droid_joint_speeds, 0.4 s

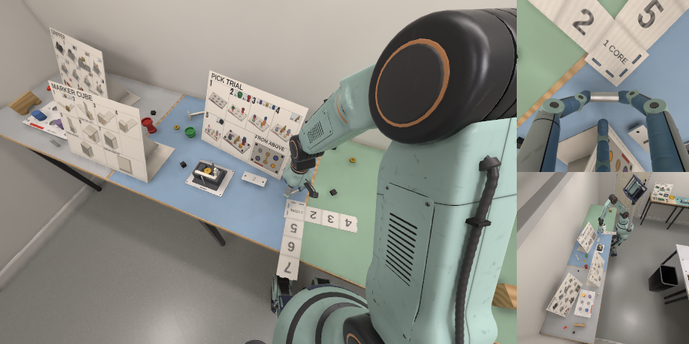R joints -17 28 121 -6 24 -71, 378 119 48, 0 0 -100, -5 100 0, 46, tips 0 -27 149, 25 17 148, -32 19 146. Torso joints 274. Base. Head 5 59. Camera 40 216 706, 52 5 -86, 10 -100 0

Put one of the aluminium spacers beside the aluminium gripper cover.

[-0.39, 0.15, -0.29, -0.07, 0.18, -0.43, 0.78, 0.000, 0.000, 0.000, 0.000, 0.000, 0.000, 0.000, 0.000, 0.000, 0.000, 0.000, 0.000, 0.000, 0.00, 0.00]
